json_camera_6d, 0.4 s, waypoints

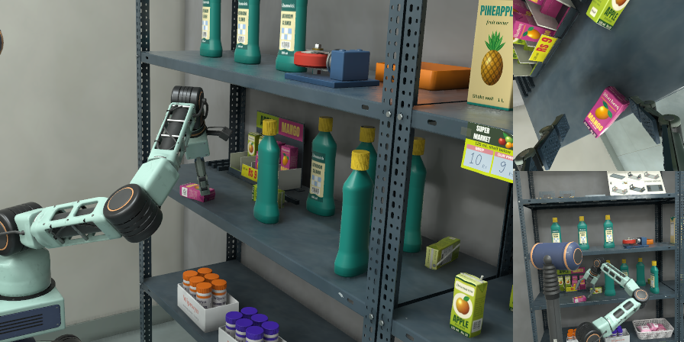R -147 11 1746, 6 63 77, 19 75 -63, 96. Base. Camera 532, 3 -97 -25
{"arm": {"position": [-0.147, 0.011, 1.746], "rotation": [0.981, -0.180, 0.076, 0.187, 0.753, -0.631], "gripper": 0.096}, "base": [0.000, 0.000, 0.000]}

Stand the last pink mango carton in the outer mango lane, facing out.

{"arm": {"position": [-0.145, 0.016, 1.738], "rotation": [0.986, 0.167, -0.014, -0.143, 0.793, -0.593], "gripper": 0.080}, "base": [0.000, 0.000, 0.000]}
